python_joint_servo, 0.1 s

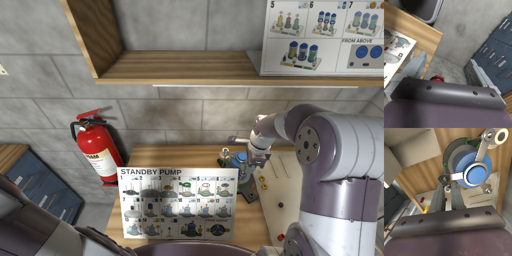R joints 4 2 27 105 0 44 92, 393 -214 204, 2 0 -100, 99 -11 2, 18. L joints 69 -11 25 134 0 32 -52, 136 387 178, 0 -1 -100, -30 95 -1, 94. Torso joints 768. Base. Camera 23 2 769, 72 1 -69, 1 -100 0
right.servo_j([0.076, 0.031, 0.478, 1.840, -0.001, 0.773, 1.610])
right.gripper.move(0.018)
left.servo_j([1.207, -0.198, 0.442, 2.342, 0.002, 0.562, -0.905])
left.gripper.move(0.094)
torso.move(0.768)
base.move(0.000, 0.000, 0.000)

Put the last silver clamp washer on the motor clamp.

right.servo_j([0.053, 0.022, 0.482, 1.852, 0.010, 0.770, 1.626])
right.gripper.move(0.000)
left.servo_j([1.207, -0.198, 0.442, 2.342, 0.004, 0.562, -0.908])
